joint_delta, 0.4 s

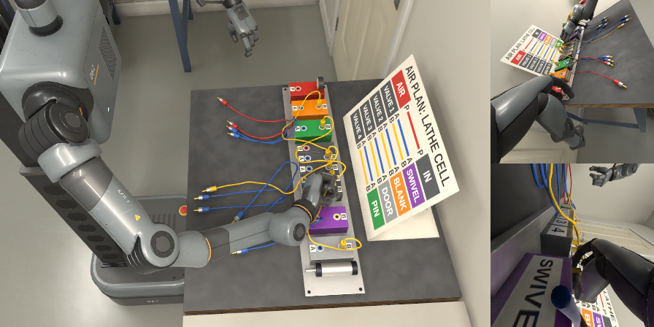R joints 34 45 -67 69 22 29 -28, 675 -145 63, 88 24 -42, -13 95 28, 0, tips 13 40 104, 25 60 107, 6 45 64, -13 42 57. L joints 29 104 -57 120 122 -29 -53, 436 355 126, 1 1 -100, -57 82 0, 39, tips 17 -8 116, 27 -84 117, 6 -44 75, -13 -40 66. Torso joints 723. Base. Camera 452 -737 1137, -2 54 -84, 100 -4 -5

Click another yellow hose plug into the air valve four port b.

R487514515532494471492500t508517490i499481489m500500500r500499501 L501500500501499500502501t500500500i500499500m500500500r500500500 B500500500
